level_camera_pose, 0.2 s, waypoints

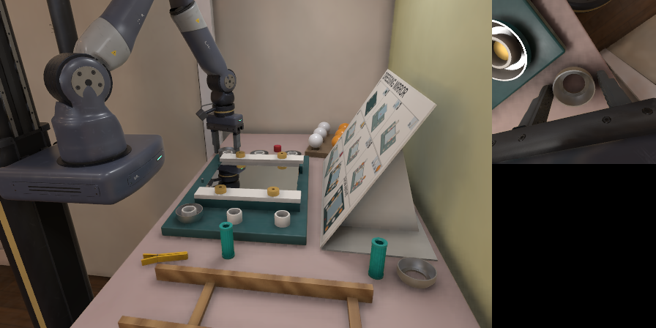R -80 360 1015, 0 100 0, -86 0 51, 67. Base. Camera 375, -2 37 93, 100 5 0
R480590504500600500414500551067 B500500500

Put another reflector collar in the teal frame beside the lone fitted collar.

R480590504500600500414500551051
